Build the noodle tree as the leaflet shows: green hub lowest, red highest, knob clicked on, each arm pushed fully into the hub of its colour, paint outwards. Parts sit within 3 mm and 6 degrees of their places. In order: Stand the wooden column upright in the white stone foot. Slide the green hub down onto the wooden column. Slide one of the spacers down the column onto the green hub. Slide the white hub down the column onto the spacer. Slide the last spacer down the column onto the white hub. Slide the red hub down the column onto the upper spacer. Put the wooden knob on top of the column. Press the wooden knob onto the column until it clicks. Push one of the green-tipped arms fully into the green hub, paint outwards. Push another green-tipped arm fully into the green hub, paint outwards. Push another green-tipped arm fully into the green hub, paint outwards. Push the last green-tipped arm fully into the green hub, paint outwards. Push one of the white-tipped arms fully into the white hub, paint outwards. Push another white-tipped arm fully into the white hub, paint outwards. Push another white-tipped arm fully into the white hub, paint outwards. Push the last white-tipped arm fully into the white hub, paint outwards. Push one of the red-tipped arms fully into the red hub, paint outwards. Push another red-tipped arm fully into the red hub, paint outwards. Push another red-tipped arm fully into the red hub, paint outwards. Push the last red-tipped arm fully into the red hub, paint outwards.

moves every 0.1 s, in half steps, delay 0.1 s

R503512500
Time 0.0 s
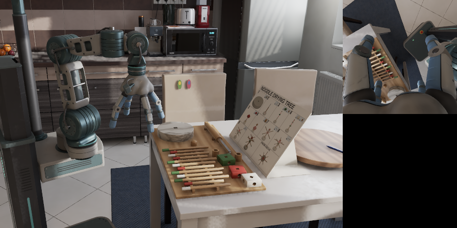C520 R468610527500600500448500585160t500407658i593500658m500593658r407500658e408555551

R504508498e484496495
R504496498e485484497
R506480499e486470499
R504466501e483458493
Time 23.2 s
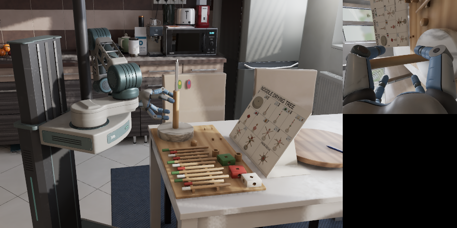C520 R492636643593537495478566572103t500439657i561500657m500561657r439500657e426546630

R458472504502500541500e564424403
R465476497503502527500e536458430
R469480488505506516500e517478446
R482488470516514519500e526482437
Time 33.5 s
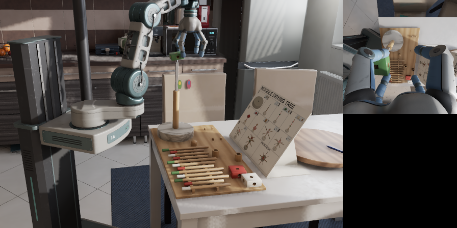C520 R518573646501600500583499444092t500450658i562500657m500561657r448500659e475530593

R502512501
R503512500
R503512500
R503514500
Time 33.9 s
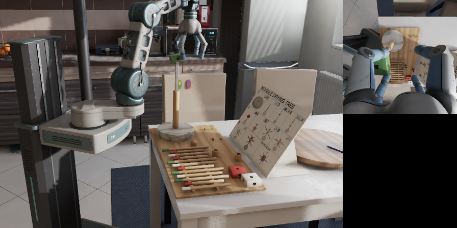C520 R518575646501600500583499444092t500450658i562500657m500561657r448500659e474529593

R503514500
R503512500
R504512501
R504510501
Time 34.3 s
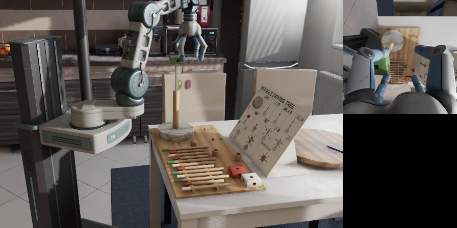C520 R518577646501600500583499444092t500450658i562500657m500561657r448500659e474529592

hold
Rt500500498r503500498
Rt500500497r502500498
R503502500t500501497r502500498
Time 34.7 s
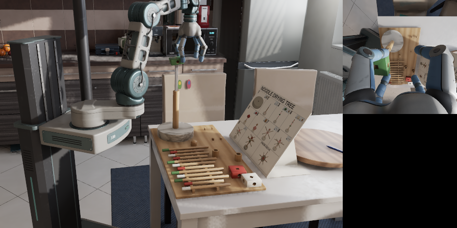C520 R518578646501600500583499444093t500449657i562500657m500561657r447500658e474529592

R503512500t500503498r505500498
R503524500t500505500r508500498
R503544500t500507501r511500498
R503562500
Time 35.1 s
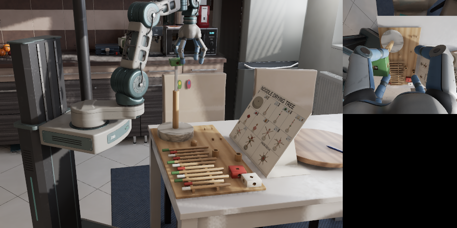C520 R518583646501600499583499444093t500450656i562500657m500561657r448500657e474529591

R503570500t500501501r503500501
R507572498t500502501r506500501
R504572498r508500501
R503572500t500505501r510500501
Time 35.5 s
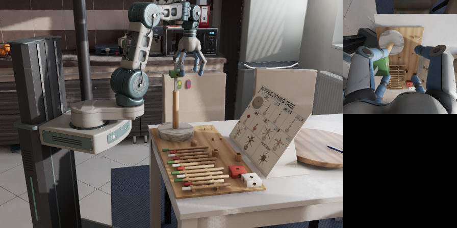C520 R518597646500600500583500444093t500449658i562500657m500561657r448500658e475529590

R503564500t500506500r511500500
R502554501t500508498r513500498
R502540501
R503528500
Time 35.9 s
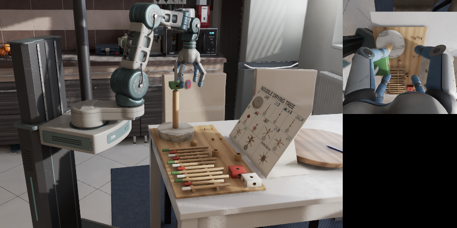C520 R518609646500600500583500444093t500449658i562500657m500561657r449500659e476530591

R503514500t500502499r502500497
Rr500500497
Rt500504499r500500498
Rt500505499r505500498
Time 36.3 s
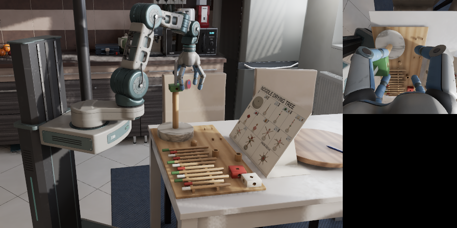C520 R518610646500600500583500444093t500449657i562500657m500561657r446500657e476530591

Rr507500499
Rt500501500r503500500
Rt500498500r499500500
Rt500496500i503500500m500503500r497500500
Rt500495500i504500500m500504500r496500500
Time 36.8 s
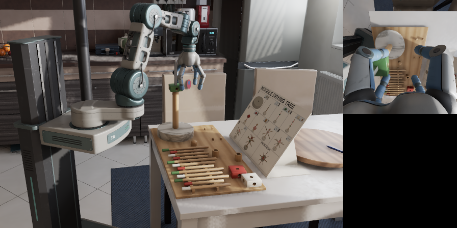C520 R518610646500600500583500444094t500448657i562500657m500561657r446500657e476530591

Ri501500500m500501500
Rt500495500i496500500m500497500r496500500
Rt500496500m500496500
hold
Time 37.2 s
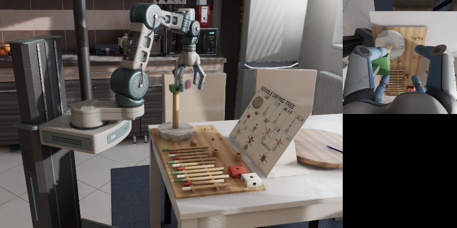C520 R518610646500600500583500444100t500442657i561500657m500562657r441500657e476530591

R509500501
R516494502t500499500
R529486504
R540480507
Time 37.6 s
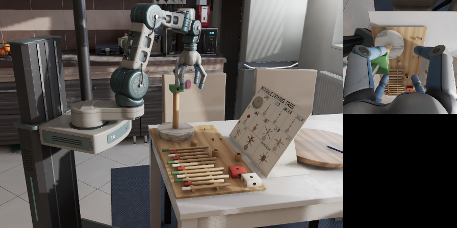C520 R521608646500600500583500444100t500441657i560500657m500560657r441500657e477531592

R537482507
R528488506
R516494505
hold
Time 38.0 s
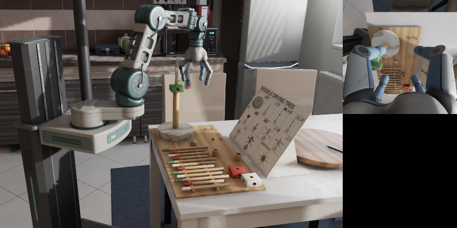C520 R526605647500600500583500444100t500441657i560500657m500560657r441500657e480532594

hold
hold
hold
R511508488500502500500t500504500i496500500m500496500r504500500
R521516475500506500500t500512500i488500500m500488500r512500500
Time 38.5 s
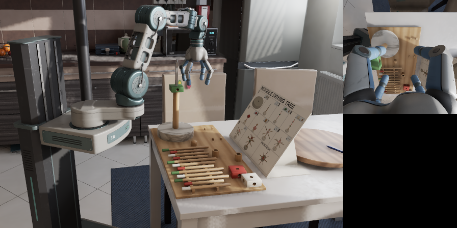C520 R526605647500600500583500444100t500441657i560500657m500560657r441500657e480532594

R535530452500508500500t500512500i488500500m500488500r512500500
R545544429500510500500t500512500i488500500m500488500r512500500
R543558407500510500500t500512500i488500500m500488500r511500500
R534568396500508500500t500512500i488500500m500488500r511500500
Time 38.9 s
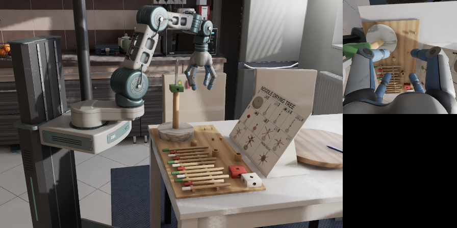C520 R534612635500600500579500439073t500455657i547500657m500547657r454500657e483533587

R528572394500506500500t500512500i488500500m500488500r511500500
R528574394500506500500t500505500i489500500m500489500r511500500
R531576394500506500500t500505500i495500500m500496500r504500500
R531576394500506500500i496500500m500495500r504500500
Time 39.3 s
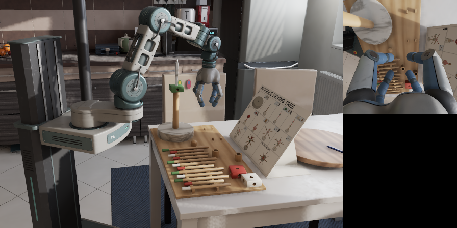C520 R539627613500600500576500435047t500467657i533500657m500534657r466500657e487534578

R528576394500506500500t500503499i496500499m500497499r503500499
R526576397500508500500t500508497i487500496m500487496r512500496
R521574417t500502499i497500499m500497499r502500499
R518572441501504498500t500505498i492500497m500492497r507500497
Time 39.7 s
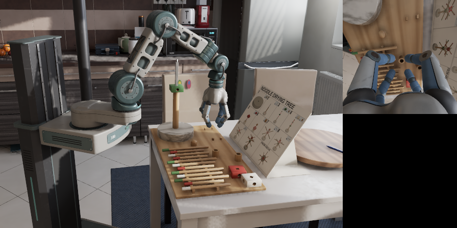C520 R544643591499600500573500432034t500473656i525500656m500526655r473500655e494538569

R511560468t500496502i506500502m500505502r496500503
R505542489t500496502
R503522500498500499500r495500503
hold
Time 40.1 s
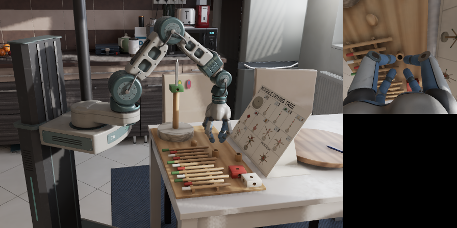C520 R546653585500600501572500431039t500471657i528500657m500529657r471500657e498542568

R503504500
hold
hold
hold
R504512501
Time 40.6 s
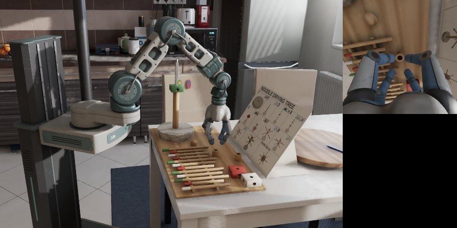C520 R546654585500600500572500431041t500470657i530500657m500530657r470500658e498542569

R503524502
R505538504
R503544502
R504542501
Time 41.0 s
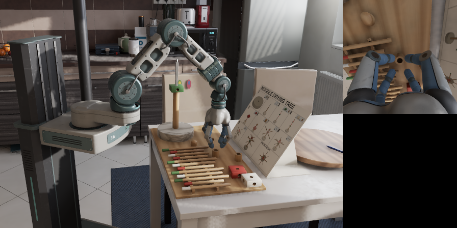C520 R546660585500600500572500431041t500470657i530500657m500530657r470500658e502545570

R503534500
R503526500
R503522500
R504514501
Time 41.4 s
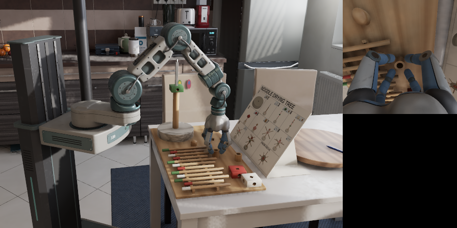C520 R546666585500600500572500431041t500470657i530500657m500530657r470500658e504548571

hold
R503504500
hold
Rt500505500i496500500m500496500r505500500
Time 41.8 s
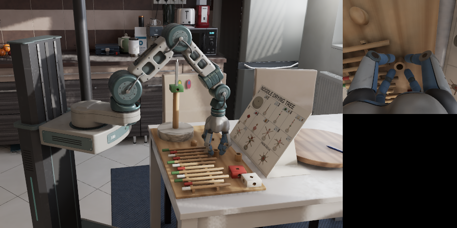C520 R546666585500600500572500431041t500470657i530500657m500530657r470500658e505548571

hold
Rt500505500i496500500r505500500
Rt500505500i496500500m500496500r505500500
Rt500505500i496500500m500496500r505500500
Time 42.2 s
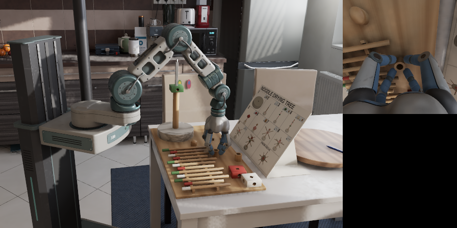C520 R546666585500600500572500431031t500476658i526500657m500526657r475500658e505548571

Rt500505500i496500500m500496500r505500500
Rt500501500i496500500m500501500r503500500
Rt500503499i497500499m500496499r505500498
Rt500508496i489500495m500488495r513500494
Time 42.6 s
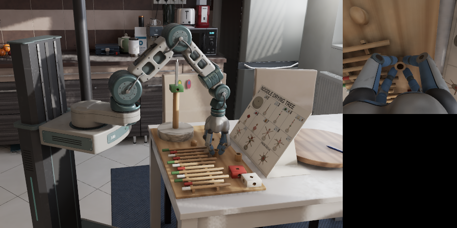C520 R546666585500600500572500431028t500478658i523500658m500525657r477500658e505548571

Rt500513493i482500490m500480490r520500489
Rt500514492i480500489m500479489r522500488
Rt500513494
R504500501t500508496i487500494m500486493r514500493
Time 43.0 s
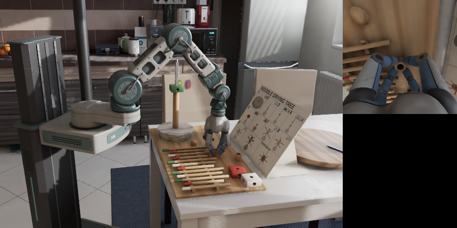C520 R546666585500600500572500431024t500480656i522500657m500523657r479500657e505548571

R504490501t500508497
R503476500
R499454502
R498432506
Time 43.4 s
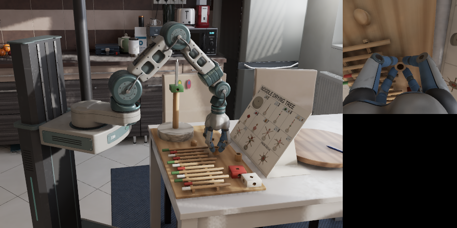C520 R546660586501600500572500431024t500480657i522500657m500523657r479500657e501545570

R486412522t500510495i486500493m500485493r516500492
R474402538t500511495i484500492m500483492r518500491
R465398551t500512494i482500491m500481491r520500490
R460400555t500513494i481500490m500480490r521500489
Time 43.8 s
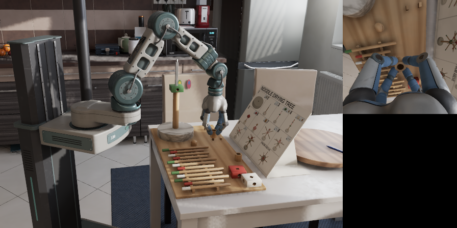C520 R541640593501600500572499431024t500480657i522500657m500523657r479500657e489535570

R459400557
R459400557
R459400557
R459400557e438482494
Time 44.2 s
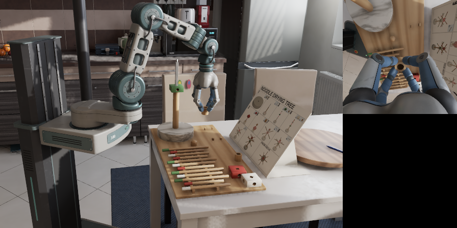C520 R531618604501600500572499431024t500480657i522500656m500523657r479500657e475528571

R459400557500498503500
R459400557
R459402559
R458402561
